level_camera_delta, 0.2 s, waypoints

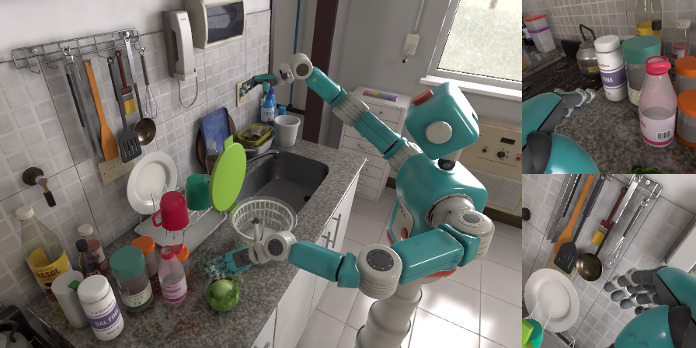R -17 334 884, -45 83 -34, -87 -33 36, 52, tips 10 0 82, 14 62 83, 3 62 83, -8 63 80, -18 62 71. L -67 618 543, -39 74 55, 85 5 53, 63, tips 10 24 71, 14 -86 73, 2 -87 72, -8 -87 70, -20 -82 56. Camera 818, 2 56 83, 100 -3 0

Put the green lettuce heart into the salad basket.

R500520500500500500501t500500500i500500500m500500500r500500500l500501500 L500520500t500500500i499498498r500500500l501500500
